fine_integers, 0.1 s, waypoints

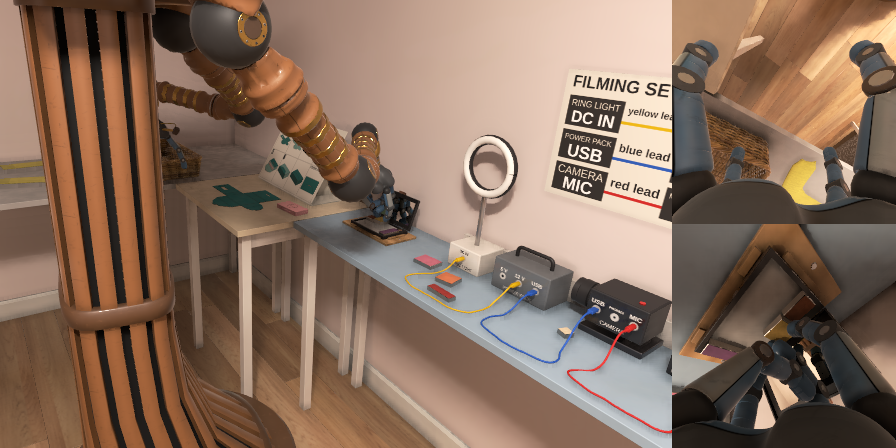R 708 252 48, 33 6 -94, 93 13 33, 0, tips 0 32 117, 20 0 181, 0 -6 152, -21 0 181. L 72 831 107, 0 0 -100, 0 -100 0, 195, tips 0 110 179, 110 0 179, 0 -110 179, -110 0 179. Camera -146 -1084 599, 43 83 -35, 90 -44 5
70757,25229,4850,19081,21896,3898,0,0,3239,11659,1959,-36,18129,2,-642,15169,-2054,29,18133,7171,83085,10662,31412,0,-31,19540,0,10976,17883,10983,-1,17879,-1,-10983,17879,-10983,2,17879

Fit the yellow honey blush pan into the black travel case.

70858,25397,4522,19079,21897,3911,50,0,3319,11798,1312,-63,17826,1,-932,14942,-1435,-10,17901,7197,83020,10657,31418,2,-7,19540,0,10979,17881,10985,-1,17878,-1,-10986,17877,-10984,2,17878
